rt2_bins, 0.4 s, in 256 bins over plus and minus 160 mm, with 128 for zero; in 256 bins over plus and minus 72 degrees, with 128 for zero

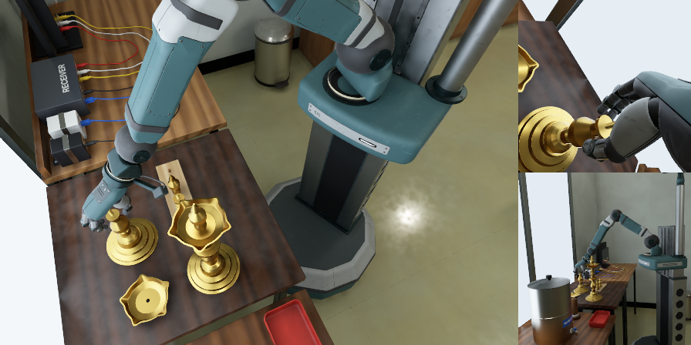R 609 -256 146, -4 -16 -99, 97 -22 -1, 40, tips 15 19 124, 21 74 125, 4 75 125. Base. Camera 670 218 855, -43 -35 -83, -64 77 1

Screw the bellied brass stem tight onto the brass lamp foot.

0 129 131 135 126 171 192 148 128 128 128 128 128 128 128 128 128 128 128 128
